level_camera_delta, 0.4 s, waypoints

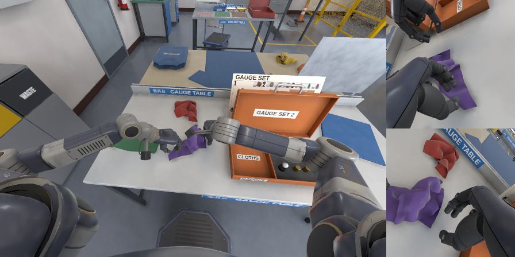R 69 513 341, 0 100 -1, -8 1 100, 32, tips 15 23 124, 24 70 126, 6 70 125, -10 41 66, -21 39 60. L -95 545 297, 0 100 0, -94 0 -35, 16, tips 16 -33 122, 23 -64 124, 6 -64 124, -10 -40 65, -22 -39 58. Base. Head 5 52. Camera 606, 0 79 61, 100 0 0

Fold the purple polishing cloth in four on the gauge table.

R501501500500500500501t500500500i500500500m500500500r500500499l500500500 L504543498500493500509t499507502i500497501m500497501r500500501l500500501 B500500500
